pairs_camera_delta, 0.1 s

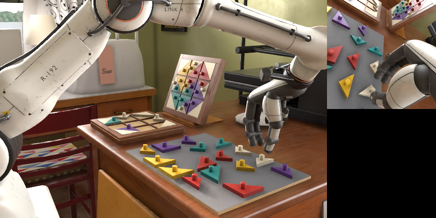R 258 86 899, -1 96 27, -30 -26 92, 29, tips 22 41 177, 34 91 178, 9 92 178, -14 57 94, -30 55 85. Camera 371, 0 -97 -24

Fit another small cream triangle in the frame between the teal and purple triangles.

position x=+1 y=+11 z=-2 grip=-11 thumb thumb_x=+0 thumb_y=+5 thumb_z=+0 index index_x=+0 index_y=-6 index_z=+0 middle middle_x=+0 middle_y=-6 middle_z=+0 ring ring_x=+0 ring_y=+0 ring_z=-1 little little_x=+0 little_y=+0 little_z=+0
